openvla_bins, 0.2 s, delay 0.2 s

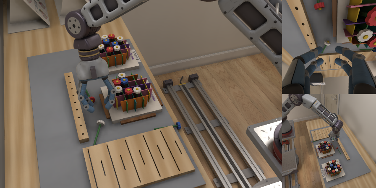R -129 31 939, 11 91 41, 97 -19 16, 32, tips 19 -24 147, 18 24 147, -18 24 147, -18 -24 147. Base. Camera 777, 0 -72 -70

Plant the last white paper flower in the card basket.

125 139 132 125 152 138 65 128 128 128 128 128 128 128 128 128 128 128 128 128 128 128
